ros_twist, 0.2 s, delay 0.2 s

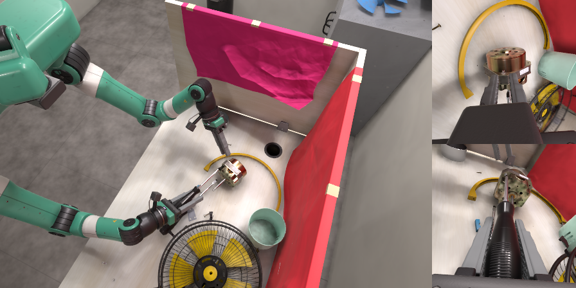R 450 77 814, 44 82 -36, 89 -34 31, 33. L 487 254 860, 51 -32 -80, 75 -31 59, 16. Base. Camera 641 -187 1714, -20 46 -86, 92 39 0

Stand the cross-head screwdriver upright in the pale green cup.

right_twist: {linear: {x: 0.006, y: 0.014, z: 0.003}, angular: {x: 0.01, y: 0.06, z: 0.00}}
right_gripper: {position: 0.023}
left_twist: {linear: {x: 0.010, y: -0.014, z: -0.019}, angular: {x: 0.00, y: 0.00, z: 0.00}}
left_gripper: {position: 0.016}
cmd_vel: {linear: {x: 0.000, y: 0.000}, angular: {z: 0.00}}
